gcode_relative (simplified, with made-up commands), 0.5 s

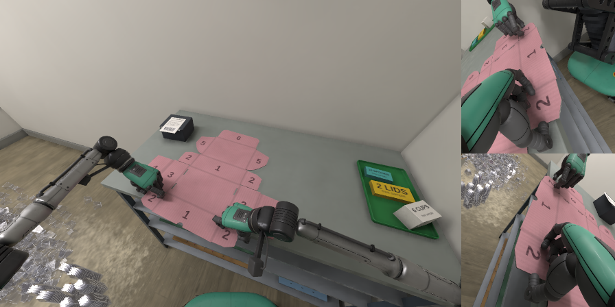R 314 1 -3, 3 8 -100, 48 87 8, 28, tips 16 17 107, 16 76 107, 6 44 75, -10 40 66, -22 39 60. L 438 280 0, -3 -8 -100, 33 94 -8, 32, tips 16 -14 108, 16 -77 107, 6 -44 74, -10 -40 66, -21 -39 60. Base. Head 0 40. Camera 116 1 533, 71 0 -70, 1 -100 0

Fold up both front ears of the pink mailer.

T1 G91 G1 X1.3 Y1.4 Z19.5 A0.0 B0.0 C0.0 S27.0
T1 M100 (thumb) 0.0 2.2 -0.1
T1 M100 (index) 0.3 -2.9 -0.5
T1 M100 (middle) 0.0 0.0 -1.6
T1 M100 (ring) 0.1 -0.7 -1.4
T1 M100 (little) 0.8 0.0 -1.6
T2 G91 G1 X-0.7 Y-1.1 Z17.0 A0.0 B0.0 C0.0 S27.5
T2 M100 (thumb) -1.2 -2.3 -1.6
